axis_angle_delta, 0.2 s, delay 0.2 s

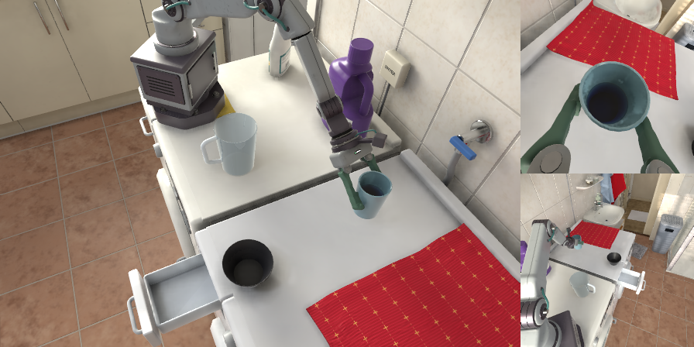R 602 -243 1007, 63 -42 -65, -56 -83 0, 66. Camera 546 -788 1687, -22 59 -78, 94 35 0

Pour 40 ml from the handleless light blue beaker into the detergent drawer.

position: -3.9 -2.9 1.4; rotation: -0.06 -0.03 -1.00 4.7; gripper: 5.6
